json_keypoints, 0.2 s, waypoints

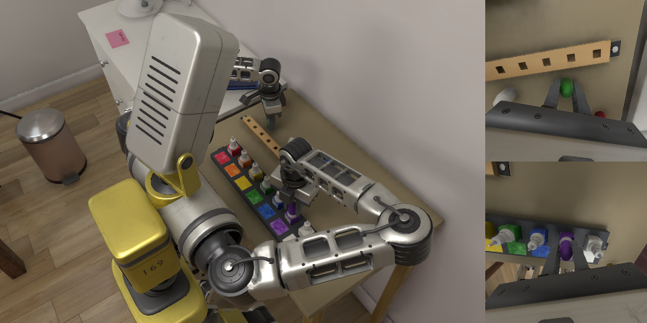R 305 -67 76, 0 0 -100, 34 -94 0, 23. L 475 266 17, 0 0 -100, 40 92 0, 23. Base. Camera -85 -517 962, 32 56 -76, 83 -55 -6
{"right": {"points": [304.4, -67.6, 196.0, 297.4, -47.1, 76.1, 311.9, -87.2, 76.0]}, "left": {"points": [475.3, 266.4, 136.9, 484.0, 286.1, 17.0, 466.9, 246.8, 16.9]}, "base": [0.0, 0.0, 0.000]}

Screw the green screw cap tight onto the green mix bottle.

{"right": {"points": [304.7, -68.3, 194.0, 306.6, -58.2, 74.0, 303.4, -77.9, 74.0]}, "left": {"points": [475.3, 266.8, 135.9, 479.6, 276.1, 16.0, 471.5, 257.4, 15.9]}}
